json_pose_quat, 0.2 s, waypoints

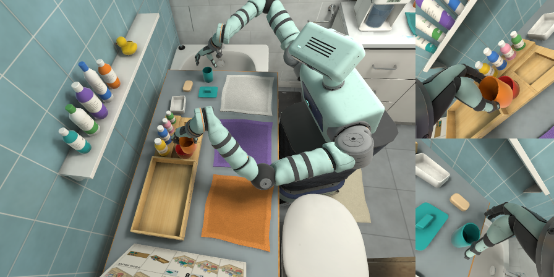R 526 -408 906, 0 0 -100, 88 -48 0, 81, tips 13 -10 104, 18 87 104, 3 88 105. L 678 38 950, -1 1 -100, -95 32 1, 57, tips 13 -7 104, 17 -77 107, 3 -75 105. Base. Camera 588 478 1693, 1 -50 -86, -98 18 -11
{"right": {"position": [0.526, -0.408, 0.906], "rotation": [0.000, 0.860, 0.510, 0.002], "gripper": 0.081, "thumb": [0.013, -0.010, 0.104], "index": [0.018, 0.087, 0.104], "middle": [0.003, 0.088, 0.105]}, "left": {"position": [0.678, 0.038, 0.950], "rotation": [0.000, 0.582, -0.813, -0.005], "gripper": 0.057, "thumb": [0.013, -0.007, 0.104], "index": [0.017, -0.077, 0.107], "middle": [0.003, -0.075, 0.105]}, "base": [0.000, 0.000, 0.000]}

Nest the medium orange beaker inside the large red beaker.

{"left": {"position": [0.698, 0.021, 0.940], "rotation": [-0.003, 0.582, -0.813, -0.001], "gripper": 0.042, "thumb": [0.012, -0.019, 0.103], "index": [0.017, -0.075, 0.107], "middle": [0.004, -0.064, 0.104]}}
